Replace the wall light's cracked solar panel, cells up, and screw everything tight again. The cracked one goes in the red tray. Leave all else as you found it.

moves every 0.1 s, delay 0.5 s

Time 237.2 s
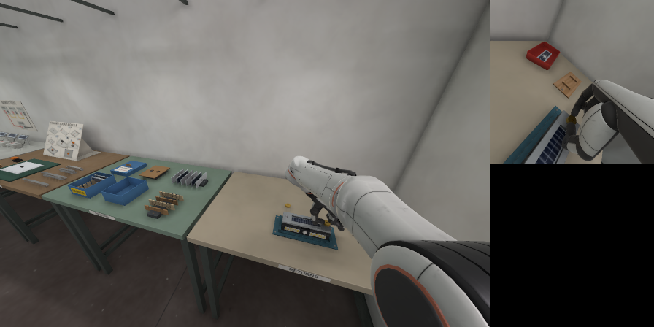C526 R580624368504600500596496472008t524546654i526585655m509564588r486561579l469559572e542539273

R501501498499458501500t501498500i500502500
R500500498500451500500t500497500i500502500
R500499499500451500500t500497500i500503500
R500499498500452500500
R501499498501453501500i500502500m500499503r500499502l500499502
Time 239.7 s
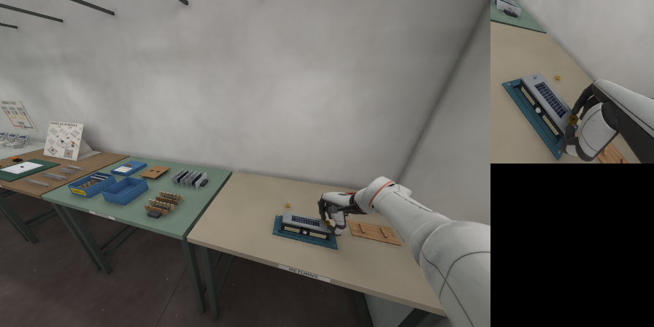C526 R580625370501600504485496599015t524540655i525593657m509561605r486557594l470555585e540536249

R500500501499453501500
R500500501499451501500
R499500500498452502500
R498500500498457502500
R499501500498476501500
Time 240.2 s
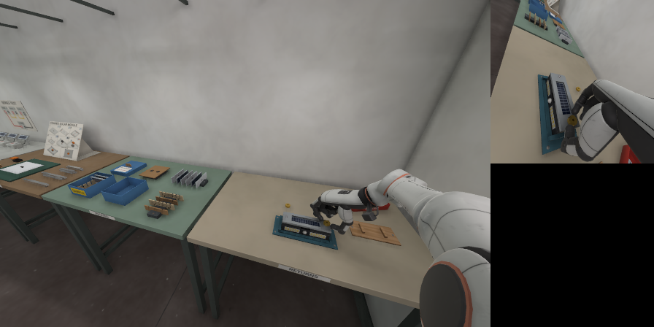C526 R580625370499600504429496570015t524540655i525593657m509561605r486557594l470555585e551538266

R500500500498493500500
R500499499498499500500
hold
hold
hold
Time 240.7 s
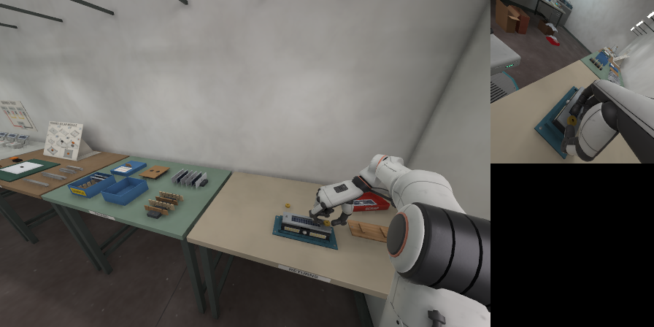C526 R579625370496600502400496502015t524540655i525593657m509561605r486557594l470555585e563546286

R500499500
Rt500505500i500495500
hold
Ri501494500
Rt500498500i501494500
Ri501494500
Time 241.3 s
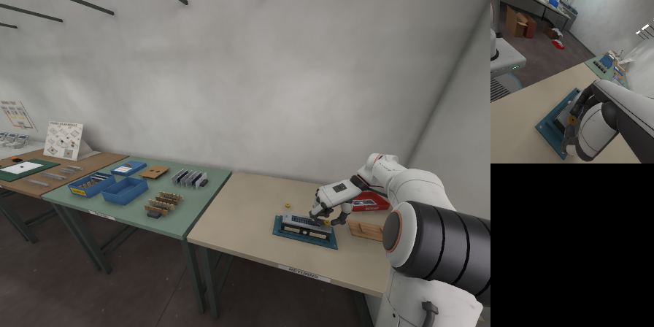C526 R579625370496600501400496501015t524540655i525593657m509561605r486557594l470555585e563547288

Rt500500499i500498499r500500499
Rt500503498i500497497m500500497r500501497l500501498
Rt501506497i501495496m500499495r500500496l501500496
R501499499500504500500i501495497r500500496l501501496
R501499499500511500500t500506499i501494498m500500495r500500496l501501496
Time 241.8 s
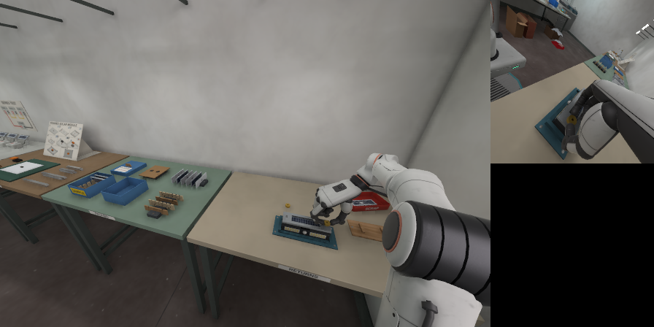C526 R579625370496600501400496501009t524543655i525586658m509561605r486557594l470555585e563547288

R501499498500523500500m500500495r500500496l501501496
R501499498501537500500r500500496
R501499498501547500500m500500496r500501496l500501497
R501499498501550500500m500500496r500501496l500500497
R501499498502547499500m500500496r499501496l500501497
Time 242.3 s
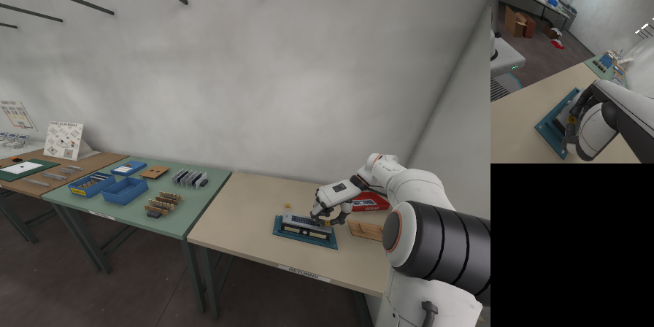C526 R579625370496600500400496509007t525545653i525585656m509561600r486557589l470557580e563546286

R500499498502542499500t502505498m500501496r499501496l500501497
R500499498502537499500
R500499498502533499500
R500499498502528498500m500502498r500502499l500501499
R500500498501525498500
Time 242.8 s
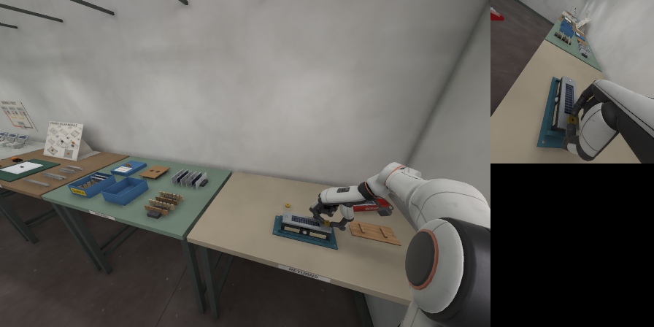C526 R580625370497600501431497573007t523545654i525585656m509561594r487558584l470557575e550538264

R500500498500524499500
R500499498500523499500r499502499
R499499499501521499500
R499500499501519499500
R500500499500519499500
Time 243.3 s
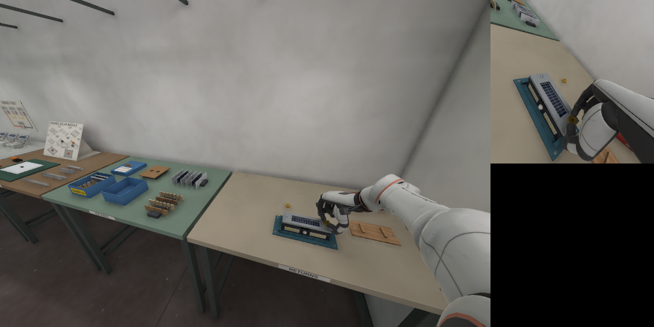C526 R580625370499600504487496599008t524545654i525585657m509563589r486559580l469559573e540536249

R499500499500519499500
R499500499500520499500
R499500499500520499500
R500500499499520499500
R500500499499521499500
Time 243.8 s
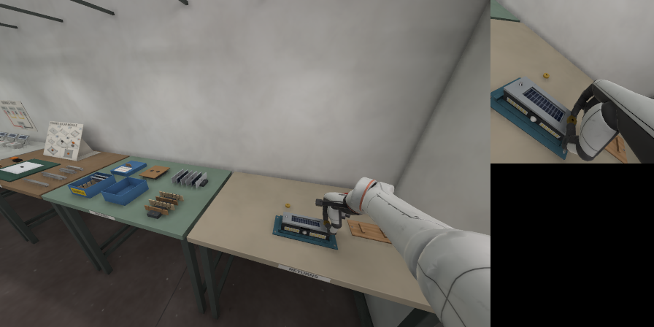C526 R580625369501600504527496596008t524545654i525585656m509564589r485561579l469560572e538537242

R499500499499523499500
R499500499500530499500
R500500500500536499500
R499500500499541500500
R499500500499544500500
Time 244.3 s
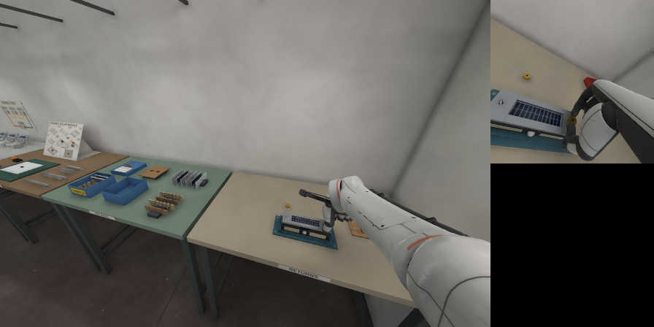C526 R581625369503600503561496579008t524545654i525585657m509564589r485561579l469560572e540537242

R499500500498546499500
R499500500498548499500
R499500500498550500500t501506498i501493498
R499500500498549501500i501494498
R499501500498536501500t501503499i501497499
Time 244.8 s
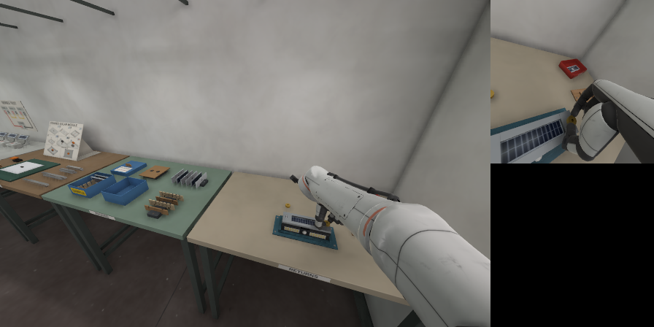C526 R580625369504600502596496526008t524545654i525585657m509564589r485561579l469560572e542537257

R500501500499517500500t501500500i500501500
R500500499499491500500t501499500i500501499
R501500499499467500500t500498500i499502499
R501499498500454500500t500497500i500502500
R500499498500451501500t499496500i499503500
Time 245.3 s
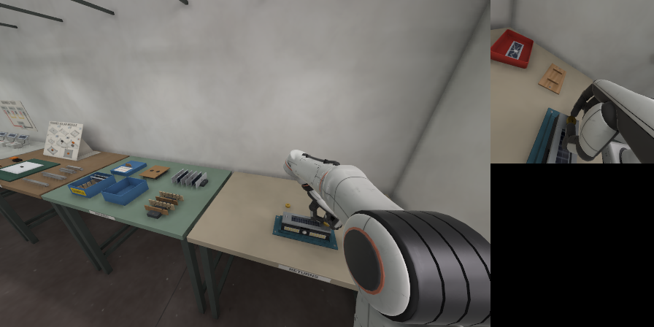C526 R580625369503600498581496442008t524545654i525584657m509564589r485561579l469560572e543543286

R500499499501451501500t499496500i499505500m500498507r500499502l500500503
R501499499502454500500t500498500m500497510r500497509l501497507
R501498498502456500500t501501500m500499512r500498506l502495507
R501498499502460500500i500501500m499500509r500498509l501497507
R500498499502463500500t500501500m499501506r500499507l500501504
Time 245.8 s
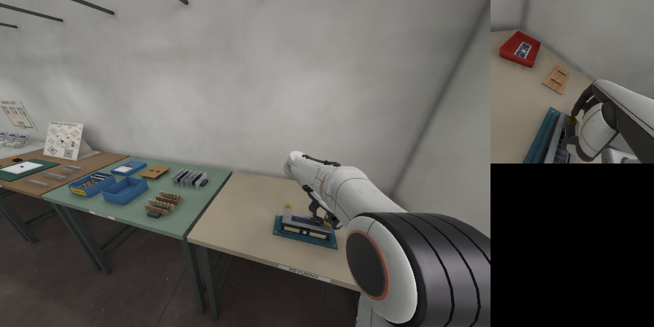C526 R580625369504600498598495482012t524542654i525588657m509564589r485561579l469560572e542538268

R500499499501468501500l500501504
R501498499501475501500m500500502
R502498500502479500500r500500501
R501499500502481500500l501499501
R501499499501482501500
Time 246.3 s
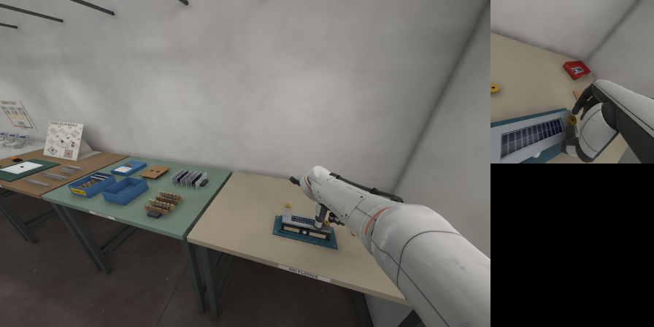C526 R580625369504600501580496560015t525541654i524592657m509562603r486558589l469555581e541537245

R501499500501481501500
R501499500501481501500
R501499500501481501500
R501499500500481501500
R501500500500481501500
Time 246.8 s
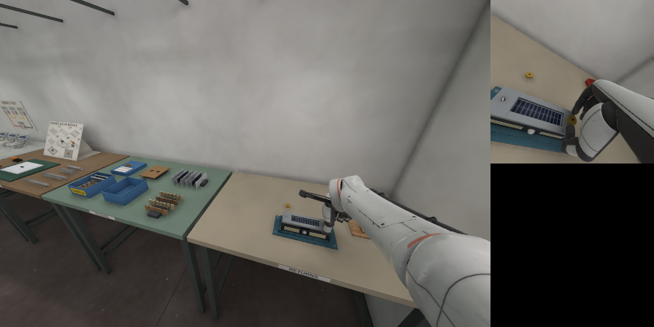C526 R580625369503600502542496591015t524540654i524593657m509561605r486557594l470556584e538537241

R500500500501480501500
R500499500501478501500
R500499500500475501500
R500500501500473501500
R500500501500470501500
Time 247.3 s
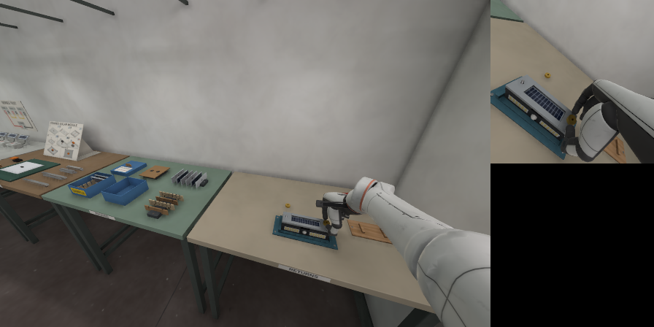C526 R580625369502600503510496599015t524540654i524593657m509561605r486557594l470555584e538537245

R500500500499466501500
R500500500499461501500
R500500500499456501500
R500500500499453501500
R499501500498452501500
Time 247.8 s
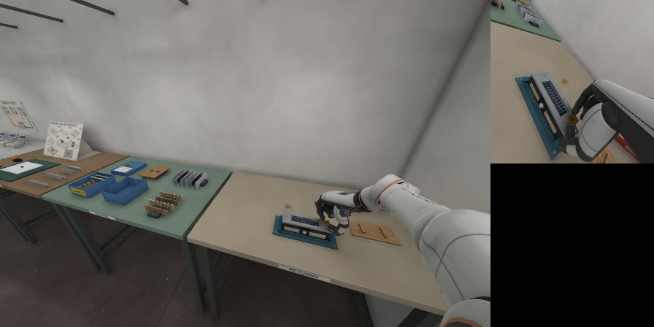C526 R580625370500600505464496593015t524540654i524593657m509561605r486557594l470555584e544536256

R499501500497453501500
R499501500497466501500
R500500500497485501500
hold
hold
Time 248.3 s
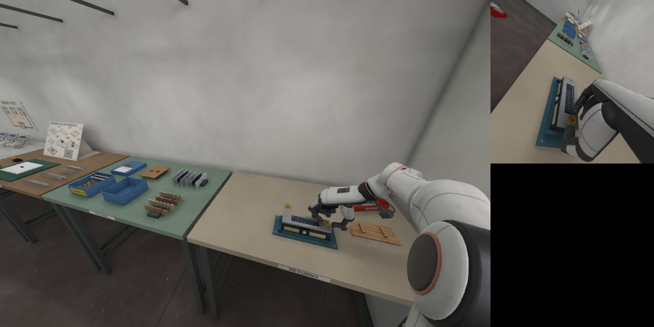C526 R579625370497600504405496531015t524540654i524593657m509561605r486557594l470555584e559542278

R499500499499500500500i500499500
Rt500505501i500495500
hold
Rt500504500i500495500
Rt500502500i501494500
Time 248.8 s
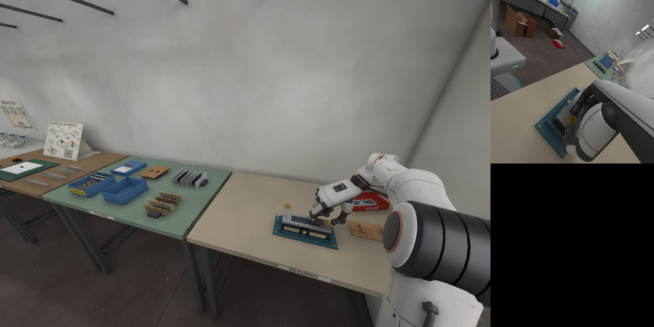C526 R579625370496600501400496501015t524540654i524593657m509561605r486557594l470555584e563547288

R500499499t500497500
Rt500499499i500498499
Rt500502498i500497497m500500498r500500498l500500498
Rt501505498i501496497m500500495r500500496l501501496
R500499499500505500500i501495497r500500496
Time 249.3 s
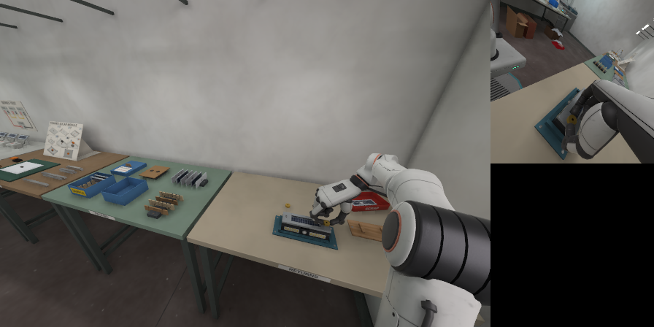C526 R579625370496600500400496501009t524545655i525588657m509561605r486557594l470555584e563547288

R500499499500512500500t501506499i501494498m500500495r500500496l501501496
R500499498501525500500m500500496r500500496l501501497
R501499498501539500500m500500496r500501496l501501497
R501499498501546500500t501505498m500500496r500501496l500501497
R501499498501549499500t501505498m500500496r500501496l500501497
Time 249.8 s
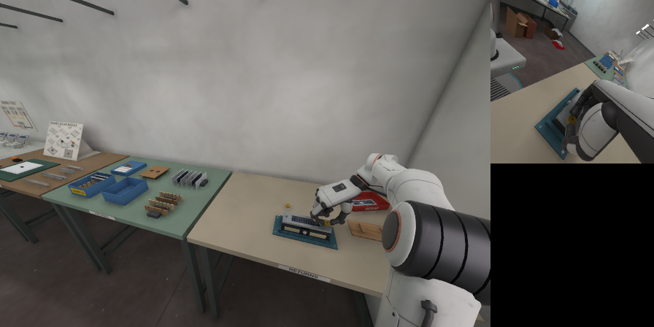C526 R579625370496600500400496502008t525544654i525586656m509561601r486557591l470556582e563547287

R500499498502546499500m500500496r500501496l500501497
R500499498502541499500m500501496r500501496l500501497
R500499498502538499500
R499499498502532498500m500502498r499502498l500501498
R499499498501527498500
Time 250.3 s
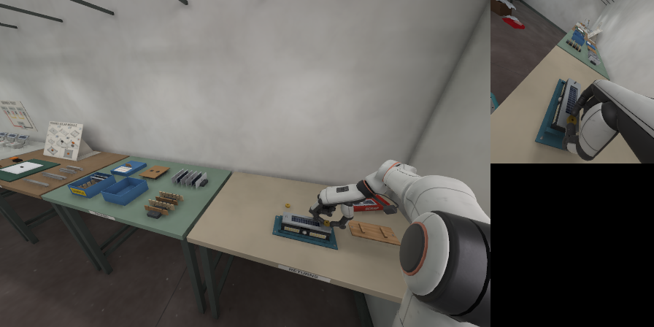C526 R579625370496600501420496560007t524545654i525585656m509562595r486558585l470558576e553539269

R499500498501525499500
R500500498501524499500
R500499499500522499500
R499499499500520499500
R499500499500519498500
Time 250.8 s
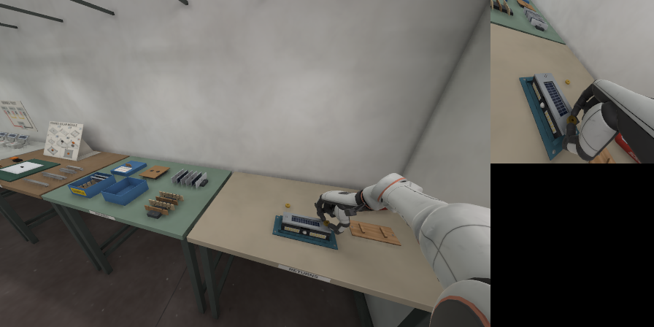C526 R580625370499600503478496598008t524545654i525585656m509563590r486560580l469559573e541536251

R499500499500519498500
R499500499500518499500
R499500499500519499500
R499500499500520499500
R500500499500521499500
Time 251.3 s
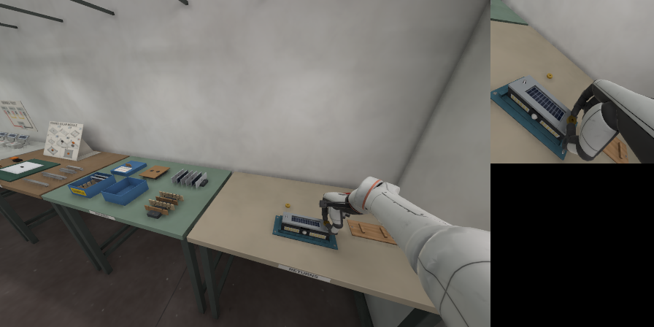C526 R580625369501600504521496598008t524545654i525585656m509564590r485560580l469560572e538537242

R500500499499521499500
R500500500499523499500
R500500499499530499500
R499499499499536499500
R499500500499541499500
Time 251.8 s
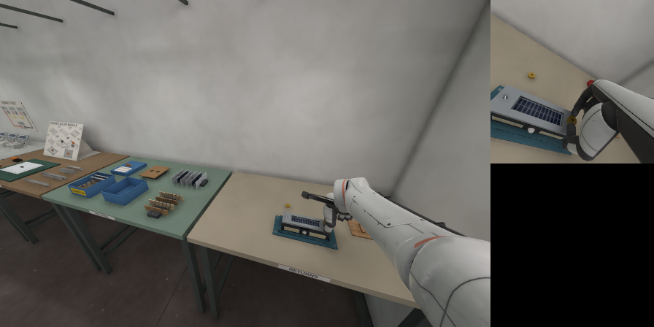C526 R580625369503600503554496584008t524545654i525585656m509564590r485560580l469560572e539537241

R500500500499544499500
R499500500499546499500t502506498i501494498m500500499r500501499
R499500500498549500500
R499500500498549500500
R499501501498549500500
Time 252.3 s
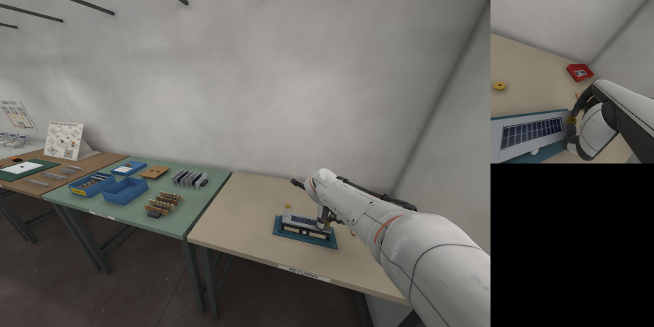C526 R580625369504600502591496542008t524545654i525585656m509564590r485560580l469560572e542536253

R499501501498536500500t501503499i501498499
R500501500499517501500t500499500i500500499
R501500499499490501500i500501500
R501500499499466500500t500498500i499501500
R501499498500454500500t500497500i499502500
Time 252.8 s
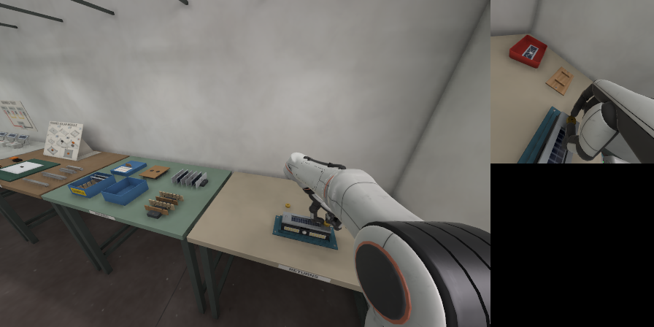C526 R580625368504600499590496456007t524545654i525585657m509564589r486561579l469560572e543542282

R500499498500451500500t500496500i500503500
R501499499501452500500t500495500i500506499m500499507r500499502l500499502
R501499499501453500500t500498500m500497510r500497509l501497508
R500498498502455500500t500501500i499503500m500499512r500498506l501498505
R500498499502460500500m500500509r500499504l501498508
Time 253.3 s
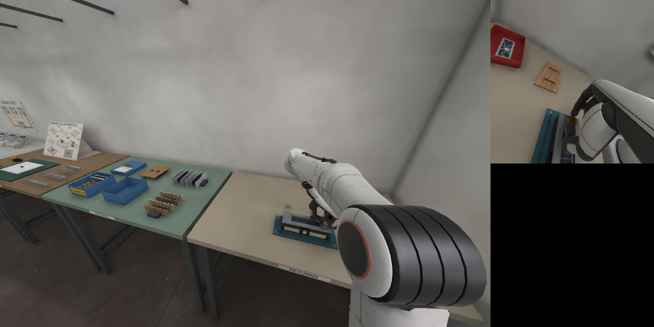C526 R580625369504600497593495464010t524543654i525587657m509564589r486561579l469560572e542539274

R500498499502463501500m500501506r500498505l501499506
R501499499502469501500
R502498499502475500500m500500502r500498504
R501498500501479500500r500500503
R501498500501480500500l500500501
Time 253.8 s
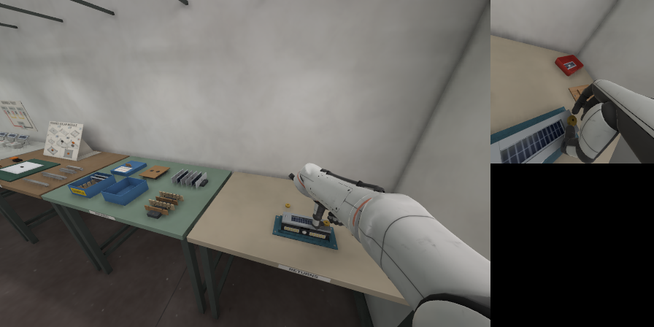C526 R580626369505600500587496549016t524540654i524593656m509561600r486558586l469557578e541536248

R501499499501481501500r500501502
R501499499501481501500
R501499500501481501500
R501499501501481501500
R501500500501481501500
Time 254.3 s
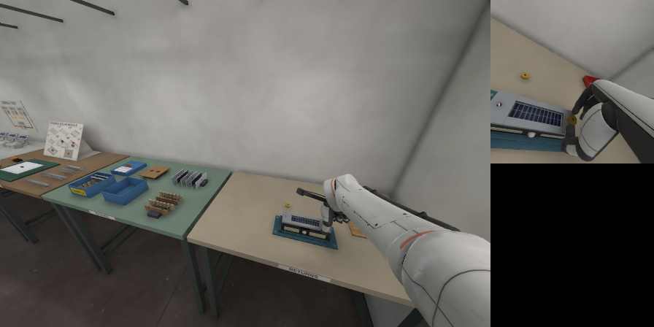C526 R580626369504600502552497586015t524541654i524593657m509562605r486556592l470556584e539537241

R501500500501481500500
R500499500500480500500
R500499500500477501500
R500499500500475502500
R501500501500474501500
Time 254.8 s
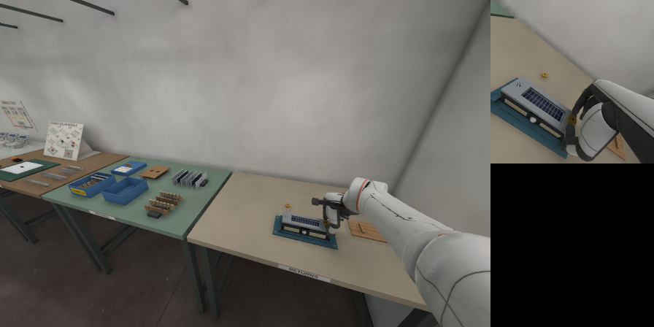C526 R580626370502600504514496599015t524541654i524593657m509562605r486557594l469556585e538537244

R500500501500471501500
R500500500500465501500
R500500500499461501500
R500500500499456501500
R499500500498453501500
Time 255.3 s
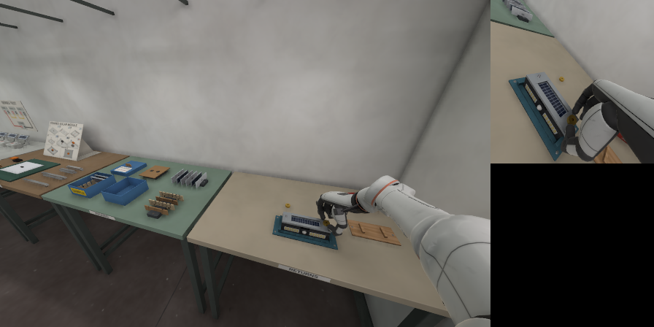C526 R580625370501600505470496595015t524541654i524593657m509562605r486557594l469556585e542536253

R499500500498452501500
R499501500498454501500
R500501500497466501500
R500500500497485501500
hold
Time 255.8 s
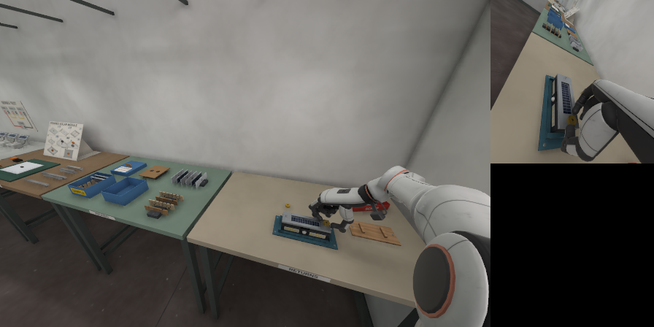C526 R579625370498600505417496555015t524541654i524593657m509562605r486557594l469556585e556540273

hold
hold
Rt500504500i501495500
hold
Ri501495500
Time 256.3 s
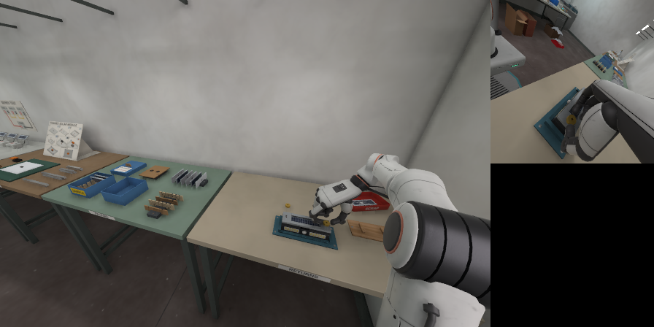C526 R579625370496600502400496500015t524541654i524593657m509562605r486557594l469556585e563547288

Rt500502500i500495500
Ri500495500
Rt500498500i500499499
Rt500500499i500498498m500500499r500501499l501500499
R500500499t501503498i501496497m500500496r500500496l501500496
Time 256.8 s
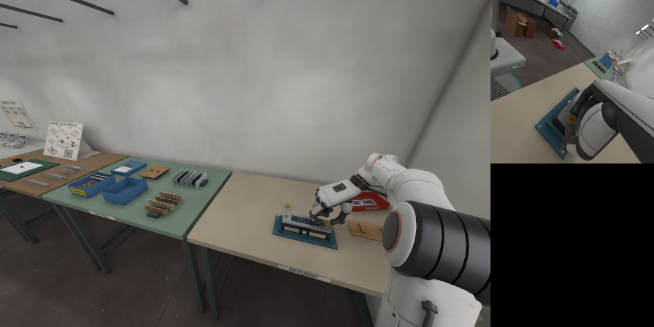C526 R579625370496600501400496501009t524545654i525588657m509562605r486557594l469556585e563547288

Rt501504498i501494497m500500495
Ri501495498m500500495r500500496l501501496
R500499498500505500500t500505499i501494498m500500495r500500496l501501496
R500499498500512500500m500500496r500500496
R500499498500525500500m500500496r500501496l500501497
R501500498501538500500m500500496r500501496l500501497
R501499498501546500500m500500496r500501496l500501497
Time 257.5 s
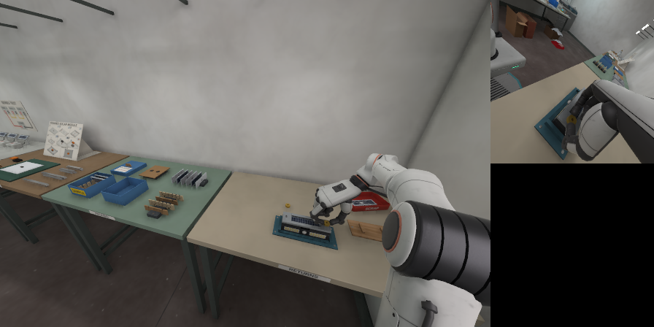C526 R579625370496600501400496501007t525545653i525586656m509562601r486557590l470556581e563547288

R500499498501550500500t502505499m500500496r499501496l500501497
R500499498502547499500
R500499498502542499500i501495499m500501497r499502498l500501498
R500500498502537499500
R500500498502532499500
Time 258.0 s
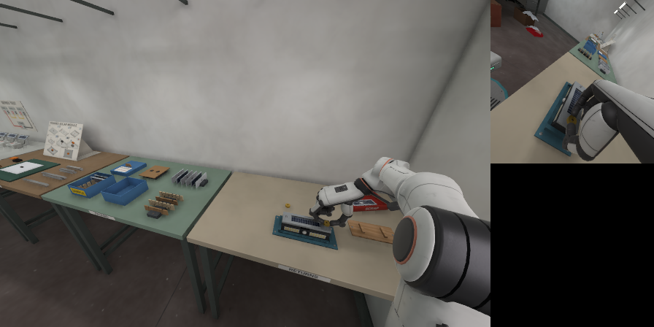C526 R579625370496600501415496552007t523545654i525585656m509562593r486558583l470558575e557541274

R499500498501527499500t502506498m500501499r500502499l500500499
R499500498501525498500
R499500498501525498500
R499500499501523499500
R499500499500520499500
